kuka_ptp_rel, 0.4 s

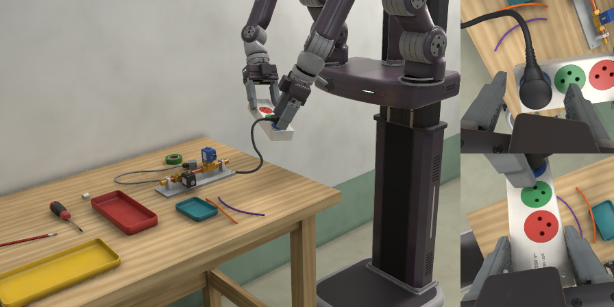R joints -4 24 8 118 -109 -30 41, 459 -54 276, 25 49 -84, 96 -22 16, 64. L joints -6 31 1 115 -120 -26 102, 492 59 269, 26 -41 -88, -54 -82 21, 70. Torso joints 799. Base. Camera 1377 1135 699, -51 -78 -35, -82 57 -7

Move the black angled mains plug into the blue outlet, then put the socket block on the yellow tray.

R: PTP_REL {A1 0.07, A2 0.09, A3 -0.03, A4 -0.08, A5 -0.10, A6 -0.06, A7 0.06}
R: GRIP(53.3)
L: PTP_REL {A1 6.96, A2 -5.60, A3 6.59, A4 3.98, A5 24.82, A6 -9.12, A7 -25.34}
L: GRIP(93.8)
